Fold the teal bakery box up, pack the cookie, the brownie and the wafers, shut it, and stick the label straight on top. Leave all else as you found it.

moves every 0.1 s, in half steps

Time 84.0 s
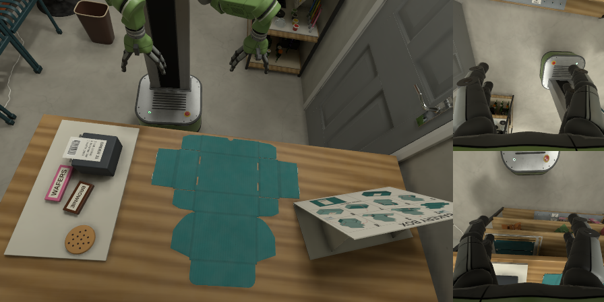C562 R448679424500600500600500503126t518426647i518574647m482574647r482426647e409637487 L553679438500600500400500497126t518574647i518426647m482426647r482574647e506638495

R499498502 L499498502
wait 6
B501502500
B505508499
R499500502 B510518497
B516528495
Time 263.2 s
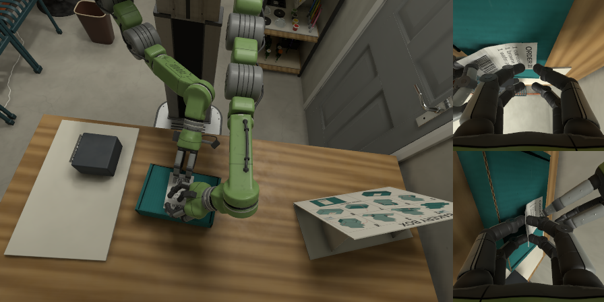C562 R493677313484561422490421440000t518490644i518503642m482505643r482493644e453645420 L487676291436576511482500402013t518515647i518486647m482486646r482514646e531620361

L481528511
Rm500492495 L493524509
L499514504
R498500500r500507497
hold
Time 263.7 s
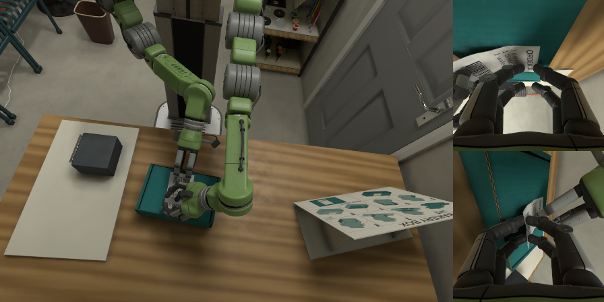C562 R493677313484561422490421440000t518490644i518503642m482505642r482492644e453645420 L486678292436576510483499402012t518514647i518486646m482486646r482514646e530622362

Rm500493497
hold
hold
hold
R498500498
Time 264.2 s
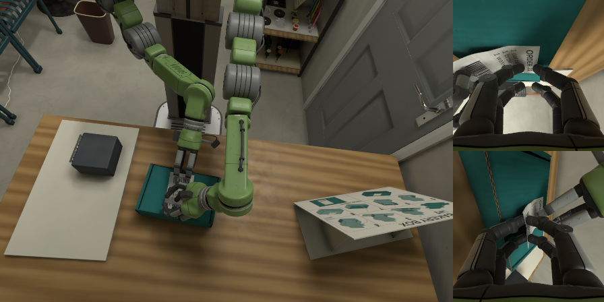C562 R493677313484561422490421440000t518490644i518503642m482505643r482492644e453645420 L486678292436576510483499402012t518514647i518486646m482486646r482514646e530622362

Lt501500500
hold
Ri500493497
hold
Rt500502499i500496498m500496498r500504498
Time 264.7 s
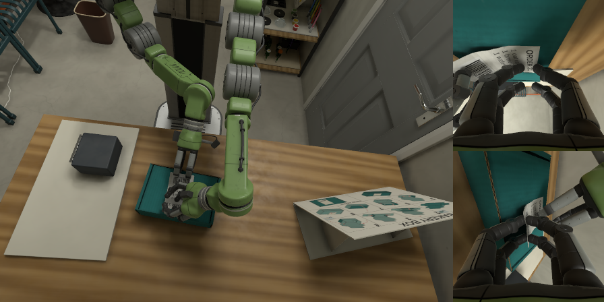C562 R493677313485561422490421440000t518490644i518503642m482504643r482492644e453645420 L486678292436576510483499402012t518514646i518486646m482486646r482514646e530622362

Rt500501500i500499500m500499500r500501500
Rt500499500i500501500m500501500r500499500
Rt500498500i500502500m500502500r500499500
Rt500498500i500503500m500503500r500498500 Li500501501
Rt500497500i500503500m500503500r500497500 Lt501501500
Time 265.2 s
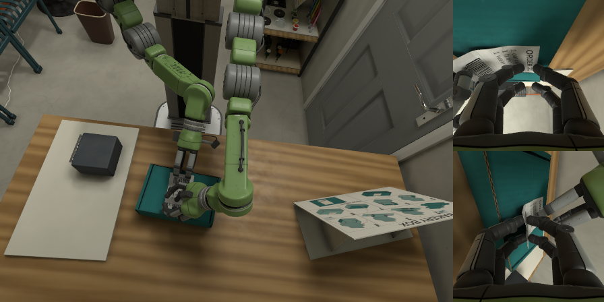C562 R493677313484561422490421440001t518488644i518505642m482507643r482490645e453645420 L486678292436576511483499402012t518514646i518486646m482486646r482514646e530622362

Rt500492501i500510502m500509502r500490501
Rt500490502i500512503m500511502r500488501
R500500500t500489502i500512503m500511502r500487501
Rt500491502i500509502m500507502r500490501
Rm500504501r500493501 Lt501500501i500500501
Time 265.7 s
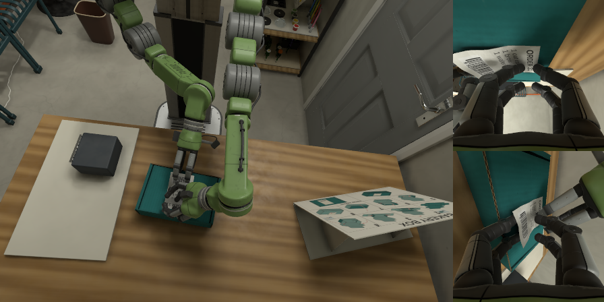C562 R493677313484561422490421440028t518475646i518519645m482519646r482478646e453645420 L486678292436576511483499402012t518514646i518486646m482486646r482514646e530622362

Rt500501500i500498500m500498500r500499500
Rt500511497i500488497m500489497r500511497
Rt500519494i500477492m500478492r500522492 L499512506
Rt500519493i500476489m500477489r500525490
R500498500500500498500t500507497i500489495m500489495r500512495
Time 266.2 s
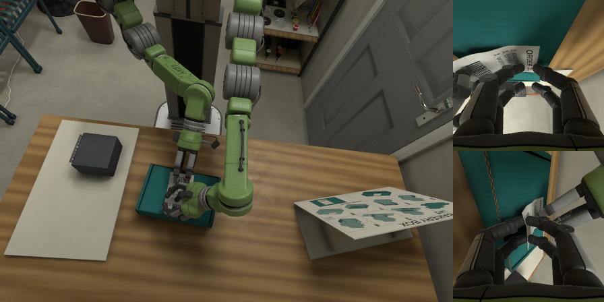C562 R493678313484561423490421439000t518490642i518503640m482505641r482492642e453645420 L486678292436576510483499402012t519514647i518486647m482486646r482514646e530622362

Rt500502501i500498501m500496500r500505500
Rt500497503i500504503m500502503r500498502
Rt500498500i500511503m500509501r500492500 Lt501501500
Rt500496498i500507499m500507499r500493499
Rt500497496i500507500m500507499r500493499
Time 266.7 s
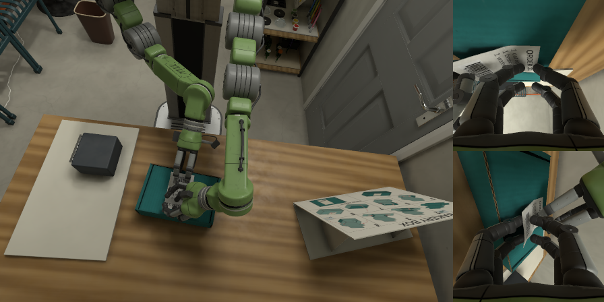C562 R493677313485561422490421440007t518487643i518510643m482510642r482487643e453645420 L486678292436576510483499402012t519514647i518486647m482486646r482514646e530622362

Rt500498495i500509500m500508500r500493498
Rt500502496i500511502m500510501r500493498
Rt500506497i500511501m500510501r500493498
Rt500509500i500509501m500509501r500492500
Lt500502501
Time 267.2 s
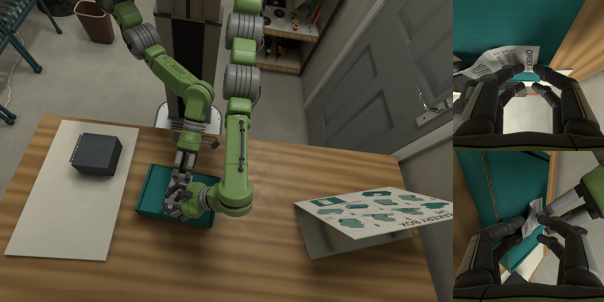C562 R493677312485561422490421440019t518489640i518523644m482523643r482481641e453645420 L486678292436576511483499402012t519514646i518486647m482486646r482514646e530622362

hold
Rt500498502r500500502
Rt501495503r500503502
Rt501491504r500506502
Rt501492503r500506501
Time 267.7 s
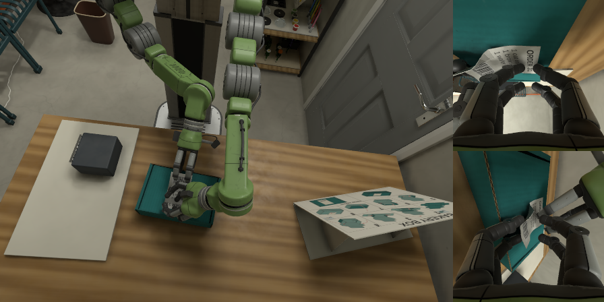C562 R493677313485561422490421440024t519485644i518525644m482525643r482481644e453645420 L486678292436576510483499401012t518514647i518486647m482486646r482514646e530622362

Rt500495502r500503500
Rt499499500r500501499
Ri500501501m500501501r500498500
R498500500t500501500i500501502m500501502r500498502
Rt500499501m500501502
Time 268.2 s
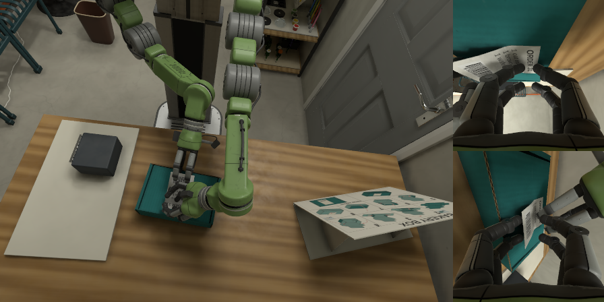C562 R493677313485561422490421440027t518483645i518526645m482526644r482482644e453645420 L486678292436576510483499401012t518514647i518486647m482486646r482514646e530622362

R499500504t500498502i500500502m500500503r500499503 Li500499500
R502498516m500500502
R504498528t500499501r500500501
R501496532
R493490533502500500500 L499504508
